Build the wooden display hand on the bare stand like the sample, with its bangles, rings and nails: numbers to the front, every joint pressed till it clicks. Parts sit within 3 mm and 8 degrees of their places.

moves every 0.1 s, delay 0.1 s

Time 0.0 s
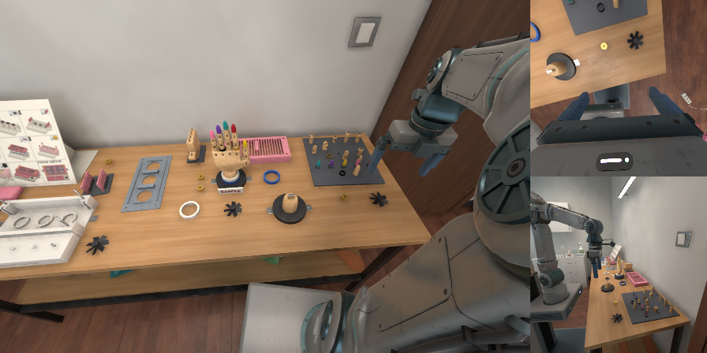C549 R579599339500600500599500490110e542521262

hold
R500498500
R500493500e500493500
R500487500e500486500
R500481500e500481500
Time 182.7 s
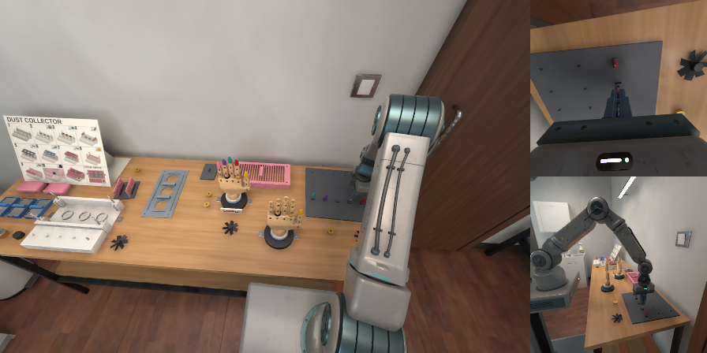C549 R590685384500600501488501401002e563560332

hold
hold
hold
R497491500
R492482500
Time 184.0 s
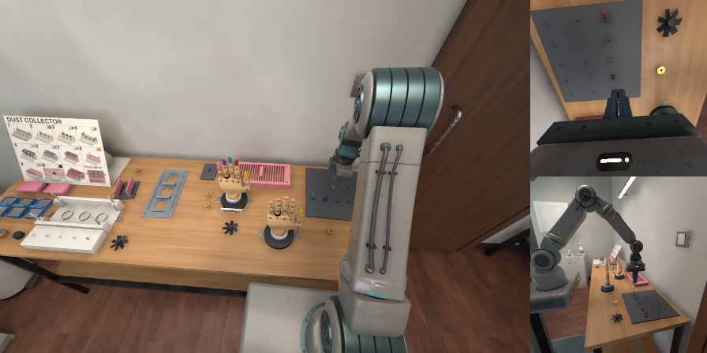C549 R563661382500600500489500401002e545543320

R455473489
R456472486
R457472482
R458473478
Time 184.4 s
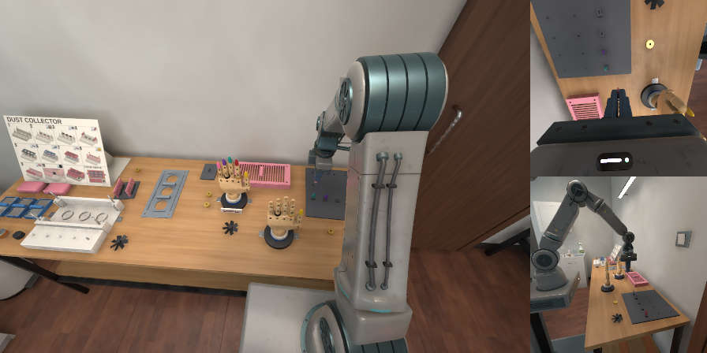C549 R543649377500600501490501401002e535535309

R460473475500499500500
R462473472
R464473470499499501500
R465475468
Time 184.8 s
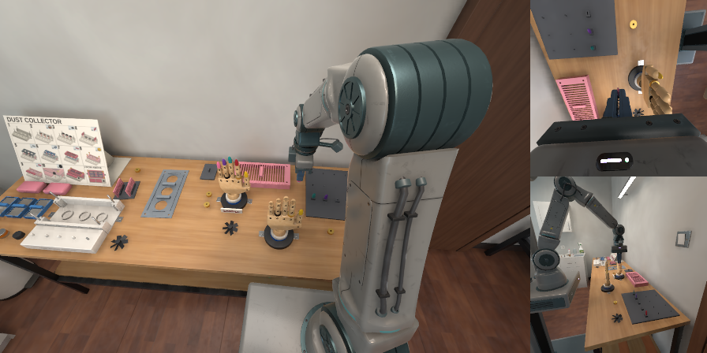C549 R526637366500600501490501400002e531528294

R464480466
R464487465500499500500
R470500471
R478513479
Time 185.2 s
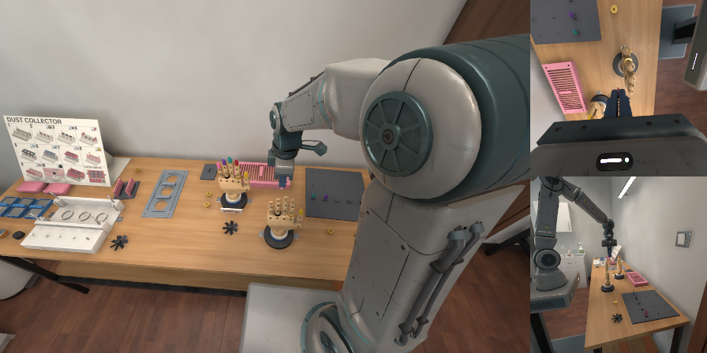C549 R510628352500600501491501400002e532523279

R487518489
R495516496
R499508499
hold
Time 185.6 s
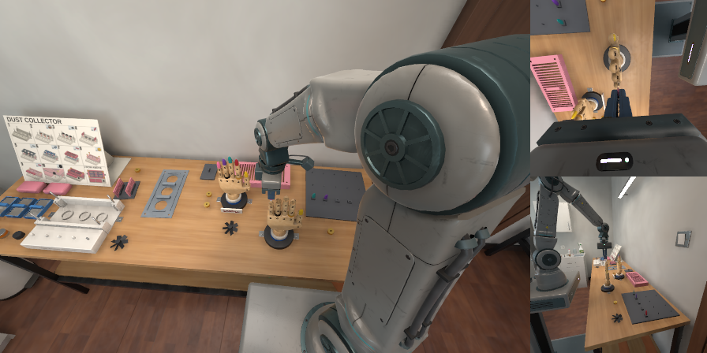C549 R503634346500600500492500400002e530524279

R500500500
hold
hold
R501507500
R501514500
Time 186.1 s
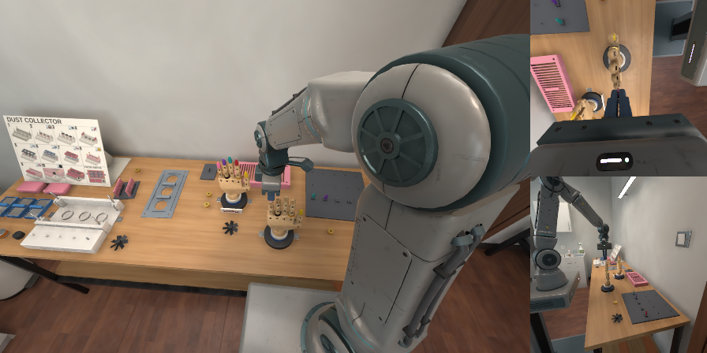C549 R503635346499600500492500400002e530524280

R500514500
R500509500
hold
R500502500
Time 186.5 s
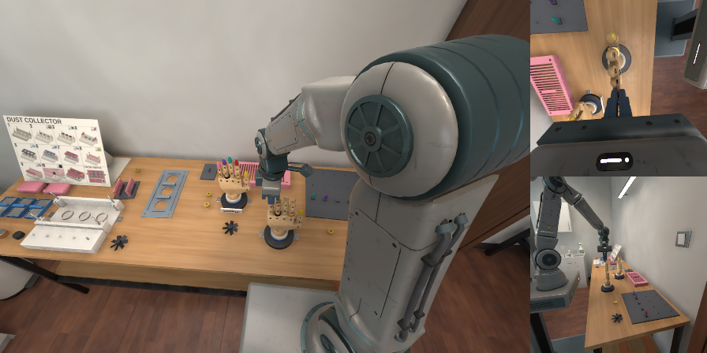C549 R503640346500600500492500400002e529525283

hold
hold
R500502500
R500505500
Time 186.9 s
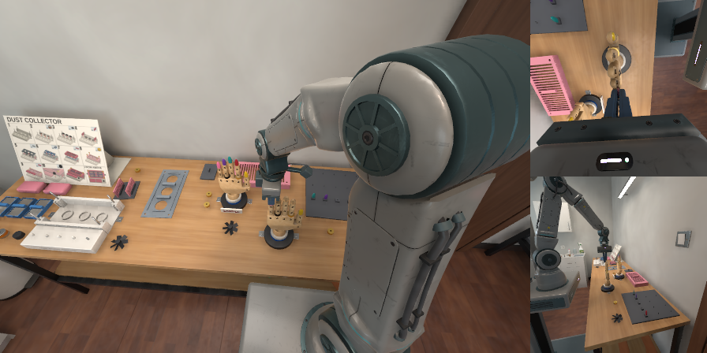C549 R503640346499600500492500400002e528525283

R500506500
R500507500
R500508500
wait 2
R500503500
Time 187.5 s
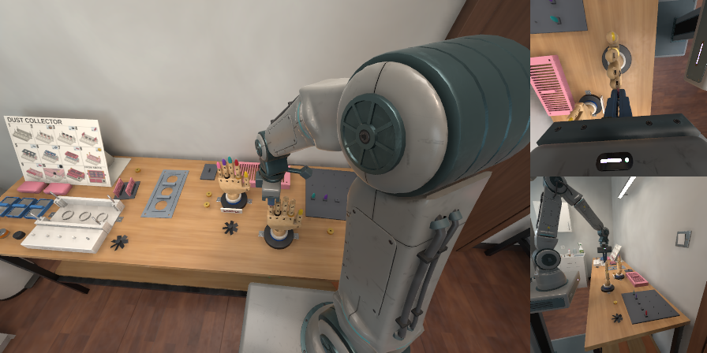C548 R503641346499600501492501400002e528525284

R500500500
R500499500
hold
hold
R500499500500500500516
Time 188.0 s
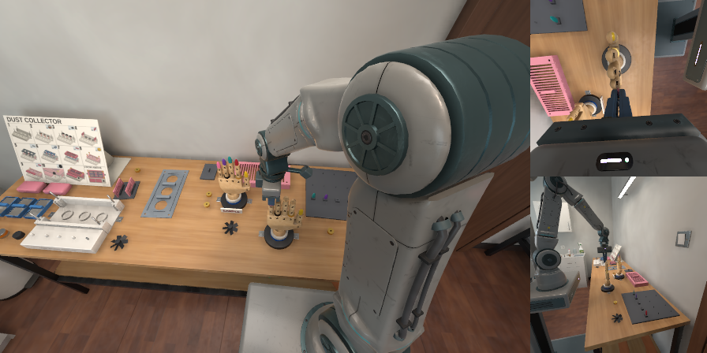C549 R503641345499600500492500400002e528525283

hold
hold
hold
R500495501
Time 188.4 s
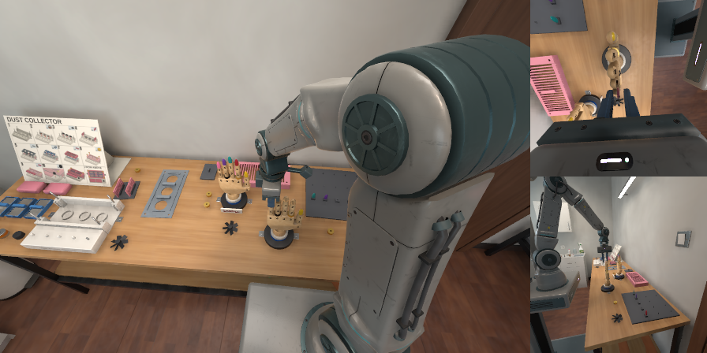C549 R503641346499600500492500400018e528525283

R501486501
R507478504
R516472510
R527479518
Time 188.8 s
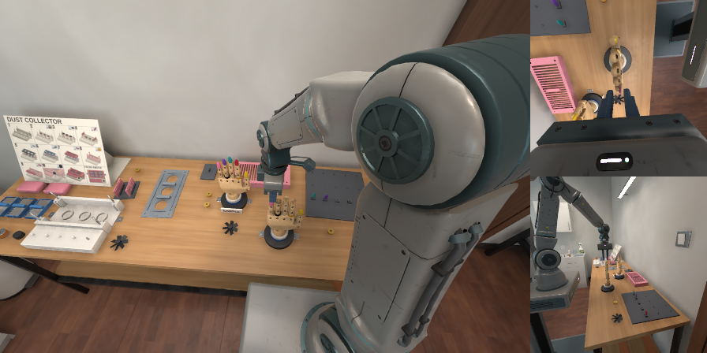C549 R506634347499600500492500400018e530524280

R537497525
R541512528500501500500
R541520528
R540522527
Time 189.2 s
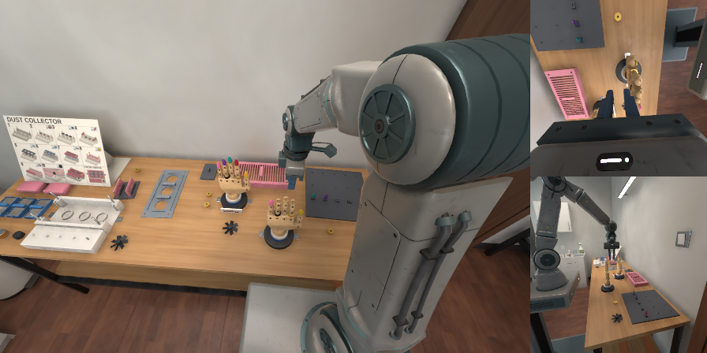C549 R521633358499600500491500400018e532524284

R540523527500501500500
R540523527
R540522527
R540523527
